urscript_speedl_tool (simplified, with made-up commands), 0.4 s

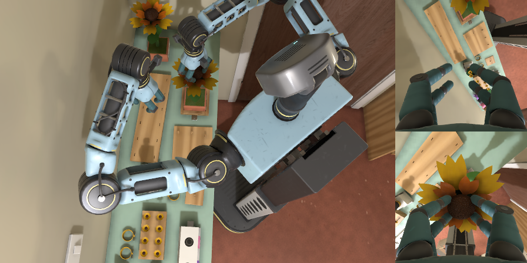R -6 1007 531, 2 100 -3, 71 1 70, 32, tips 19 -24 130, 19 24 131, -19 25 131, -19 -25 130. L -145 867 364, 0 100 0, 83 0 -55, 30, tips 19 23 131, 19 -23 131, -19 -23 131, -19 23 131. Base. Camera 1284, 0 95 30, 100 0 0

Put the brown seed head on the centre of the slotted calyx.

right: speedl(in_tool([0.001, 0.002, 0.000, 0.01, 0.00, 0.28]), a=5)
right: rq_move(216)
right: set_thumb([0.000, 0.000, 0.000])
right: set_index([0.000, 0.000, 0.000])
right: set_middle([0.000, -0.001, 0.002])
right: set_ring([0.000, 0.000, 0.000])
left: speedl(in_tool([0.000, 0.000, 0.000, 0.00, 0.00, 0.00]), a=5)
left: rq_move(187)
left: set_thumb([0.000, 0.000, 0.000])
left: set_index([0.000, 0.000, 0.000])
left: set_middle([0.000, 0.000, 0.000])
left: set_ring([0.000, 0.000, 0.000])
set_base([0.000, 0.000, 0.000])
